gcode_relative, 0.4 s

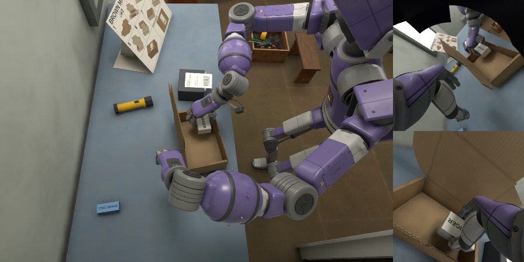R 511 47 82, 0 0 -100, 98 20 0, 45, tips 16 12 125, 21 72 126, 4 73 125, -13 71 122. L 624 297 223, 26 4 -97, -16 99 0, 63, tips 15 -8 125, 21 -86 125, 4 -86 126, -13 -87 122. Base. Camera 576 529 948, -4 -46 -89, -100 3 4

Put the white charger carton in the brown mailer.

T1 G91 G1 X-0.6 Y0.1 Z-44.4 A0.0 B0.0 C0.0 S30.6
T2 G91 G1 X0.0 Y0.0 Z0.0 A0.0 B0.0 C0.0 S63.0
